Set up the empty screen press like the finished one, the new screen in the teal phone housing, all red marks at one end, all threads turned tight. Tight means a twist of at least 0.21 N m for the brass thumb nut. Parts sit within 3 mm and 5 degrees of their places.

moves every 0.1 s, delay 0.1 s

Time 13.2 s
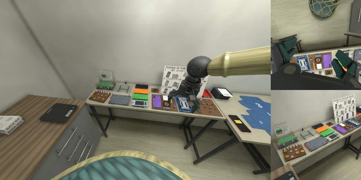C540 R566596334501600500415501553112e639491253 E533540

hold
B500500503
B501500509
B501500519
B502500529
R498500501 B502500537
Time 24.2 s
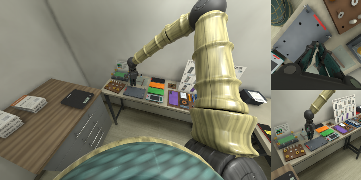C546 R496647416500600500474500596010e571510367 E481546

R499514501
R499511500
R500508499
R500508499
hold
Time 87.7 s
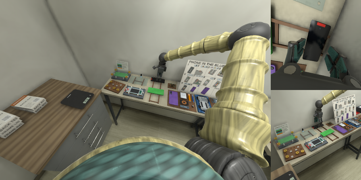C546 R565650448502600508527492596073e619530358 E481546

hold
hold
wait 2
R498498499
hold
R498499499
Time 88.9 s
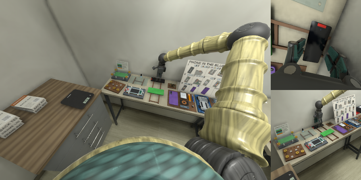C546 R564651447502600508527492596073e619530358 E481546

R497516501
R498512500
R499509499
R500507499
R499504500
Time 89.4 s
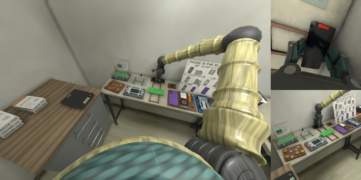C546 R563658448502600508527492596073e617533361 E481546

hold
R499499498498500500500
R499498496495499501500
R499497496494500502500
R499497496495500502500
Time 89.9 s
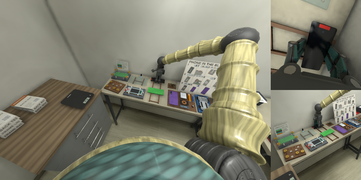C546 R563658447501600503526496596073e617534361 E481546

hold
R499498499499500500500
hold
R499500500500500500490
R500500500
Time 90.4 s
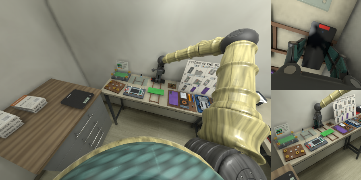C546 R563658446500600500526500596073e617536362 E481546

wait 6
R500500499
hold
hold
R500489500
R498477499
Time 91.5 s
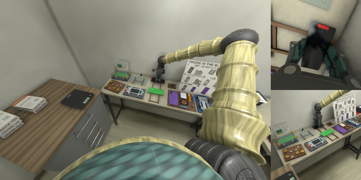C546 R563657446500600500526500596068e617536361 E481546

R489464493
R478461485e497474491
R462473475
R449490467
R444499463
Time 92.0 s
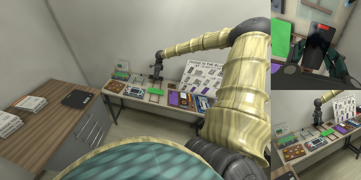C546 R551643438500600500526500596068e617526358 E481546

R445500464
R445499463
R444499462e468483507
R444499463
R444500463
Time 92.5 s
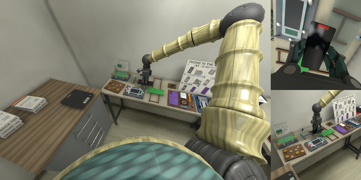C546 R522643418500600500526499596068e603516361 E481546

R446503464
R451506467
R468513478
R485518490
R497514497
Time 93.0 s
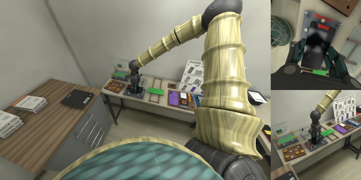C546 R500647403501600500526499596068e584511365 E481546

hold
hold
hold
R499504500e496500501
R500509500e495503503
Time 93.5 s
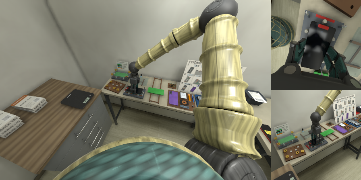C546 R500649402500600500526500596068e582513366 E481546

R500509499e496503503
R500506499e498502502
Re499501501
R500501500500500500510
R500500500500500500504
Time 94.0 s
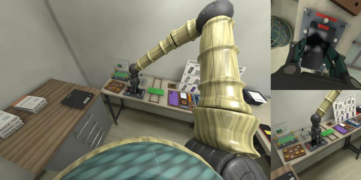C546 R500653402500600500526500596068e580514367 E481546

R500500500
hold
R499500500500500500503
R500498500
R501496499500500500480
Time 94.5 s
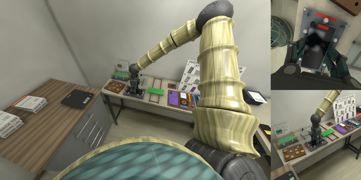C546 R500653402500600500527500596074e580515367 E481546

R501495499
R500496499
R499499500
R499503500
hold
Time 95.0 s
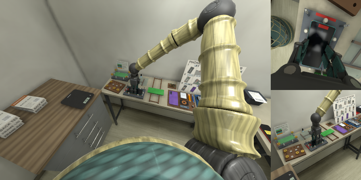C546 R500652402500600500527500596054e581514367 E481546

R499502499
hold
R498502499
hold
hold
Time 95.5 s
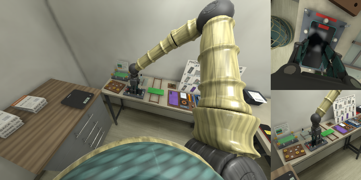C546 R499652402500600500527500596054e580514367 E481546

R501502500
R502502501
R503502501
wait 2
R500501500
hold
R499500500
R499498500
R499496499
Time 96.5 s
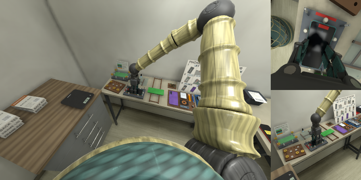C546 R500652402500600500527500596054e581514367 E481546

hold
hold
R500500500
hold
hold
